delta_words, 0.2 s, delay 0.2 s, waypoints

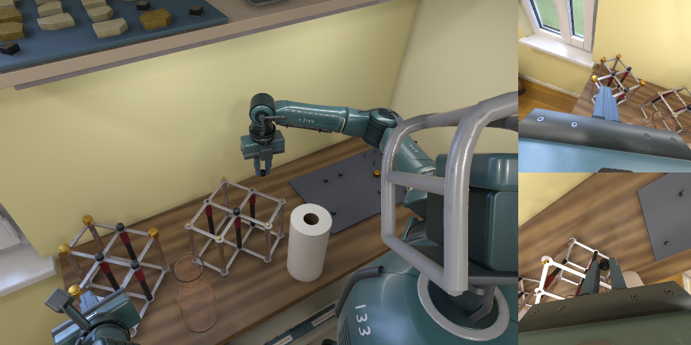R 3 709 755, 0 100 0, 97 0 26, 18. L -300 588 304, -54 49 68, 78 -1 63, 0. Base. Camera 906, -1 69 73, 100 1 0

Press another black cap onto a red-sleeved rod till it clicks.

R left 47 up 14 near 28 tipaway 0 close 17 L down 1 B500501500
